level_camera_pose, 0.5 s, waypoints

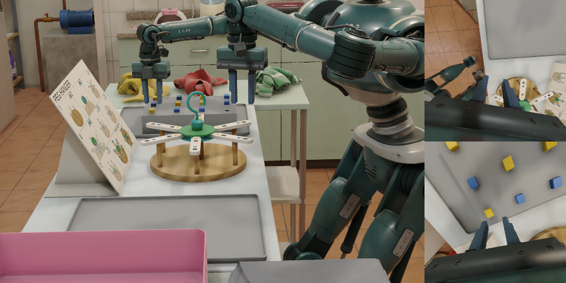R -203 584 2148, 1 100 1, 98 -1 -22, 32. L 59 439 1604, 0 100 0, -95 0 30, 30. Base. Camera 697, -1 32 95, 100 3 0
R449646787501600501598499478032 L515610651500600500405500530030 B500500500

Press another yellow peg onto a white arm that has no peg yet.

R447646791500600501600500500032
